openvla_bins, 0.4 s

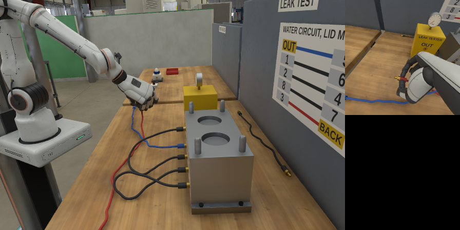R -135 -37 1077, -3 63 77, 99 14 -8, 0, tips 24 51 154, 29 80 157, 9 64 88, -14 61 79, -31 60 72. Base. Camera 464, -6 -92 -38

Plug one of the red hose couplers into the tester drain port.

132 129 111 129 176 164 0 128 128 128 128 128 128 128 128 128 128 128 128 128 128 128 128 128 128
